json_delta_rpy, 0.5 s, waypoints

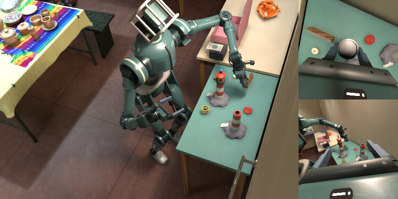R 370 -221 402, 28 96 -8, 96 -27 11, 110. L 475 343 158, 32 15 -93, 40 -92 -1, 57. Base. Camera 1083 -965 1713, -50 40 -77, 73 67 -13

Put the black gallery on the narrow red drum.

{"right": {"position": {"x": 0.1, "y": -0.1, "z": -0.1}}, "left": {"position": {"x": 78.5, "y": -147.1, "z": 47.6}, "rotation": {"roll": -0.1, "pitch": -0.1, "yaw": -34.3}, "grip": 0.45}}
